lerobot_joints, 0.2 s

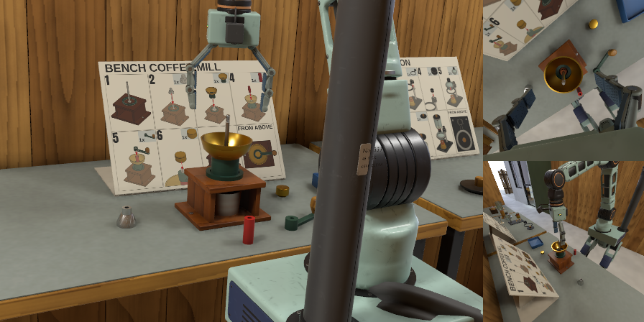R joints -1 18 -7 92 2 71 16, 511 -40 227, -1 0 -100, -39 -92 0, 126. Torso joints 248. Base. Camera -557 526 506, 83 -47 -31, -47 -88 7
{"j1.pos": -0.8, "j2.pos": 18.3, "j3.pos": -7.0, "j4.pos": 91.7, "j5.pos": 2.3, "j6.pos": 70.9, "j7.pos": 16.3, "grip.pos": 91, "t1.pos": 247.9, "forward.pos": 0.0, "left.pos": 0.0, "turn_left.pos": 0.0}

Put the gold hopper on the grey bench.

{"j1.pos": -0.8, "j2.pos": 18.8, "j3.pos": -7.0, "j4.pos": 93.9, "j5.pos": 2.4, "j6.pos": 67.8, "j7.pos": 16.2, "grip.pos": 91, "t1.pos": 247.9, "forward.pos": 0.1, "left.pos": 0.2, "turn_left.pos": 0.0}
